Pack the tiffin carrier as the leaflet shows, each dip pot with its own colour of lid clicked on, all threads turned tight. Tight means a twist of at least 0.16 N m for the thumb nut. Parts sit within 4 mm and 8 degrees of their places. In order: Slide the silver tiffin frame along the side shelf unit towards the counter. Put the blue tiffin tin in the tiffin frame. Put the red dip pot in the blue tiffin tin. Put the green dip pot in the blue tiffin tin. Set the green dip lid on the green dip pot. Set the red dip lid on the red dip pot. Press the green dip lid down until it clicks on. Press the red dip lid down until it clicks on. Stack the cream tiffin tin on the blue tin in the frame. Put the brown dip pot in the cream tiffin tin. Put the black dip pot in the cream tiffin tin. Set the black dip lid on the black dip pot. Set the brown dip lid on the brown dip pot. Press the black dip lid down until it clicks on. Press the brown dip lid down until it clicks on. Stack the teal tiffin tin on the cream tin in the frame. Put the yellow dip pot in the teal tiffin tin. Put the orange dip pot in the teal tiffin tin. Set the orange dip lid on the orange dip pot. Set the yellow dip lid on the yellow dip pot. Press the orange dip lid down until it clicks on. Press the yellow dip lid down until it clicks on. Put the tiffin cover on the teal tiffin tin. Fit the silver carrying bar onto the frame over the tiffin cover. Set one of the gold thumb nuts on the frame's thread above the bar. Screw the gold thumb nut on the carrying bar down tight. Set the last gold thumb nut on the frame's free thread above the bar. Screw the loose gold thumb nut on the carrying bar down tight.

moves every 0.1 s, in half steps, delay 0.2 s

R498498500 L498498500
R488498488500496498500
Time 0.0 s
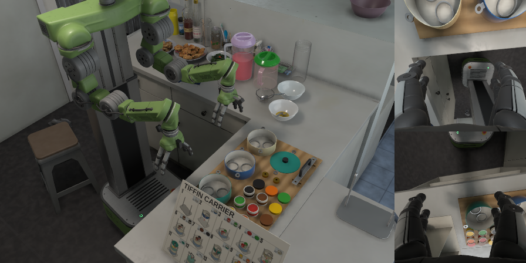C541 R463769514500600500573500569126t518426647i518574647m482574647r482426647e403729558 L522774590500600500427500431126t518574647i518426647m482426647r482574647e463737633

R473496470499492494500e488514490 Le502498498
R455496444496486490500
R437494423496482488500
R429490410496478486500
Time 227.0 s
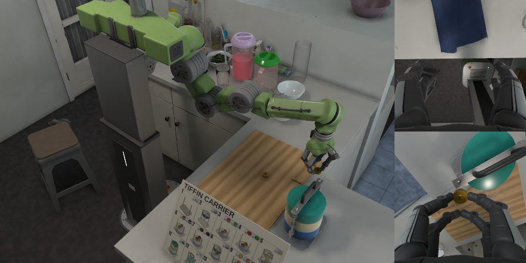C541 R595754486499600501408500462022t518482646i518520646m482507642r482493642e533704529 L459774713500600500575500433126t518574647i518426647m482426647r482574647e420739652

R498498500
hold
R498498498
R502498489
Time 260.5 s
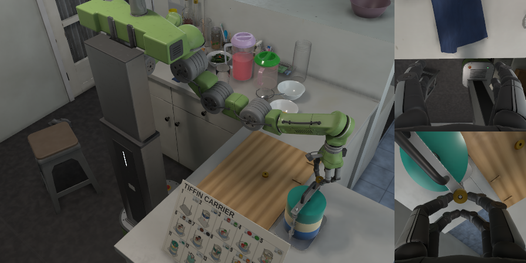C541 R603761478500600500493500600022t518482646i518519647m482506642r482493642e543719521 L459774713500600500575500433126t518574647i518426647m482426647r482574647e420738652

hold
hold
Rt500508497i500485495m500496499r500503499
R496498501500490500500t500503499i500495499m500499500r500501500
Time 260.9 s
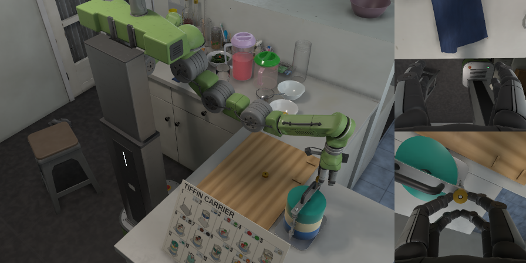C541 R603761476500600499527501596022t518482646i518519647m482506642r482493642e543720520 L459774713500600500575500433126t518574647i518426647m482426647r482574647e420738652

R497498507500450500500t500499500i500501500m500501500r500499500
R498498514500404500500t500499500i500501500r500499500
R495498519500380500500t500498500i500501500m500502500r500498500
R491498520500376500500t500497500i500501500m500503500r500497500
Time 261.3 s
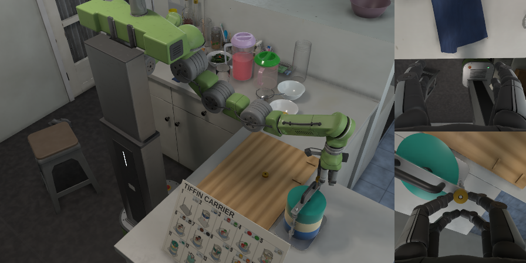C541 R603761477500600499504501600025t518481646i518522647m482507643r482492643e543719521 L459774713500600500575500433126t518574647i518426647m482426647r482574647e420738652

R487498518502374500500t500496500i500503499m500504500r500496500
R484498515502374500500t500498500r500497500
R482498511500374500500i500501499m500506501r500494501
R479498507500374500500i500499500m500509503r500492503
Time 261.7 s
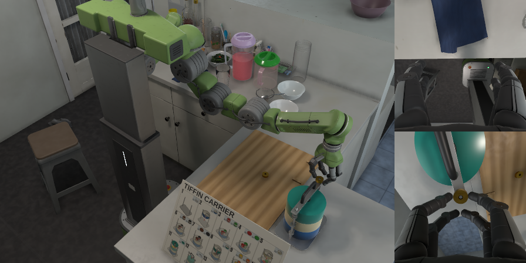C541 R602761481500600500433500574029t518478646i518523647m482509643r482490643e541719523 L459774713500600500575500433126t518574647i518426647m482426647r482574647e420738652

R476498504500374500500m500510503r500491503
R478498500500382500500
R486498498500424500500m500505501r500495501
R494496499500470500500m500503501r500497501
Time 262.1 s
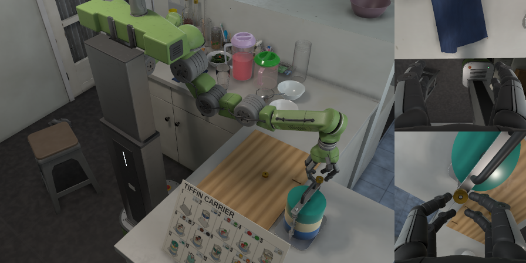C541 R598761482500600500401500484031t518477647i518524647m482519645r482481645e536716526 L459774713500600500575500433126t518574647i518426647m482426647r482574647e420738652

R496498499
hold
Rt500503500i500497500m500498500r500502500
Rt500505500i500495500m500495500r500505500
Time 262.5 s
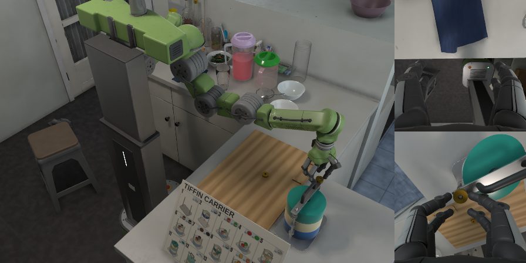C541 R597761482500600500408500461030t518477647i518523647m482522646r482477646e536715526 L459774713500600500575500433126t518574647i518426647m482426647r482574647e420738652

R498498500500502500500i500495500
Rt500505500i500495500m500495500r500504500
R496498501500502500500t500501500i500498499m500499500r500501500
R496498501t500505498i500491497m500494498r500506498
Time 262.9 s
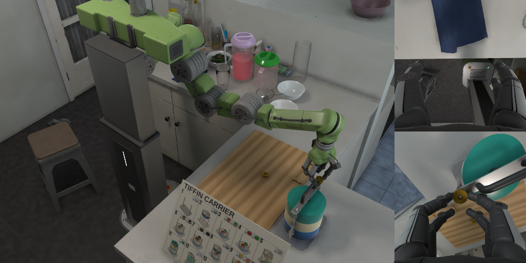C541 R597761482500600500407500462024t518481647i518521647m482518647r482482646e536715526 L459774713500600500575500433126t518574647i518426647m482426647r482574647e420738652

R498498500500510500500t500509496i500485494m500489495r500512495
R504498501500550500500t500513495i500482493m500485494r500515494e510500496
R512498502500592500500
R516498499500616500500i500482494r500506498
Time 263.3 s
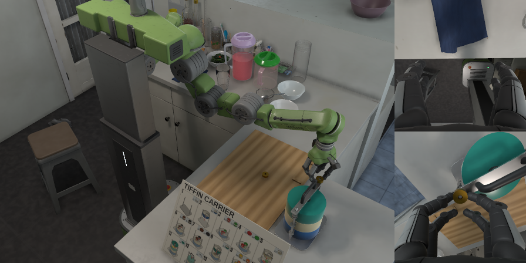C541 R597761482500600500405500468023t518481646i518520646m482511644r482489644e536715526 L459774713500600500575500433126t518574647i518426647m482426647r482574647e420738652

R515498495500624498500
R515498490500626498500
R512498486500626498500
R508498485500626500500
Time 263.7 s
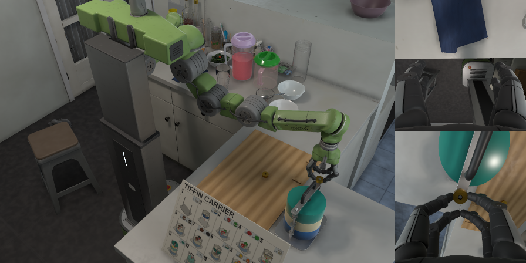C541 R601761481500600500418500557022t518482646i518520647m482506642r482494642e540718524 L459774713500600500575500433126t518574647i518426647m482426647r482574647e420738652

R505498481500626500500
R501498480500626500500
R495496483500616498500
R494498489500576498500
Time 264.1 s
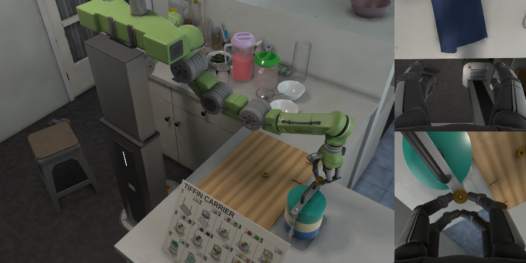C541 R603761478499600500493500600022t518482646i518520647m482506642r482494642e543719521 L459774713500600500575500433126t518574647i518426647m482426647r482574647e420738652

R495498495
R496498499500506500500
hold
hold
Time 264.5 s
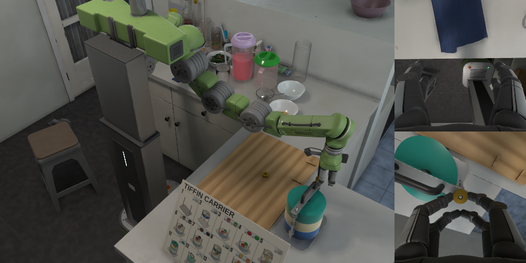C541 R603761476500600500527500596022t518482646i518520647m482506642r482494642e543720520 L459774713500600500575500433126t518574647i518426647m482426647r482574647e420738652

R498498500500498500500t500509497i500486495m500497499r500503499
R498498500500490500500t500503499i500495499m500499500r500501500
R497498509500450500500t500499500i500501500m500501500r500499500
R498498514498406500500t500499500i500501500m500501500r500499500
R495498519500380500500t500498500i500501500m500502500r500498500
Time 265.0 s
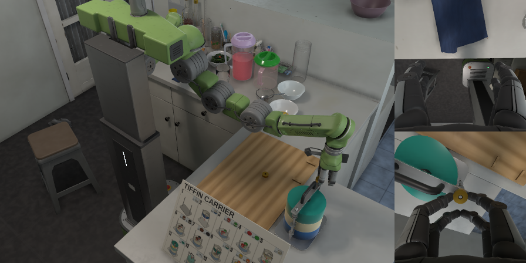C541 R603761476500600500521500598023t518482646i518521647m482507643r482493643e543719520 L459774713500600500575500433126t518574647i518426647m482426647r482574647e420738652

R491498520500374500500t500498500i500502500m500503500r500497500
R487498518500374500500t500496500i500503500m500504500r500496500
R484498515500374500500t500498500
R482498511500374500500i500500499m500507502r500493502
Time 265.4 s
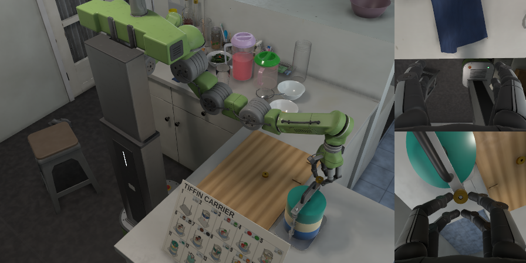C541 R602761480500600500442500581028t518479647i518523647m482509643r482491643e541719524 L459774713500600500575500433126t518574647i518426647m482426647r482574647e420738652

R479498507502374500500m500509503r500491503
R476498504502374500500m500509503r500491503
R478498500500384500500m500507502r500493502
R486498498500424500500
